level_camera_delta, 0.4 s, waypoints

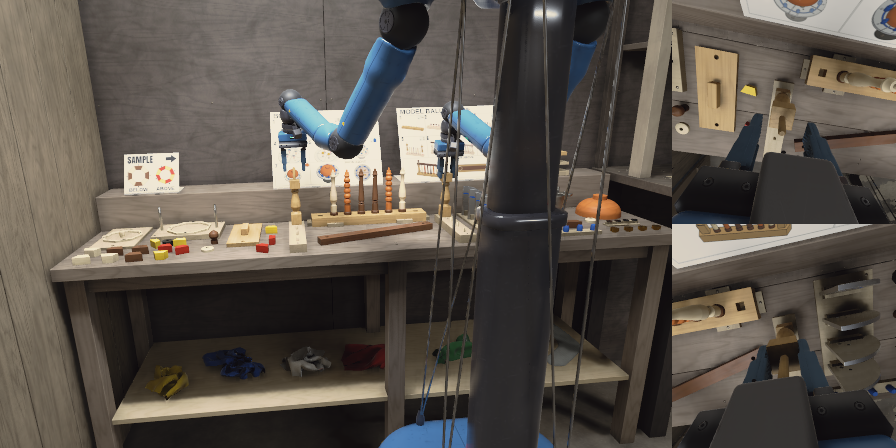R 388 294 1648, -2 98 21, 100 0 10, 35. L -151 247 1594, -1 99 10, 100 0 9, 53. Base. Camera 478, -1 27 96, 100 3 0

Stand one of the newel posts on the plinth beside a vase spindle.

R494468507498500502490 L500500500 B500500500
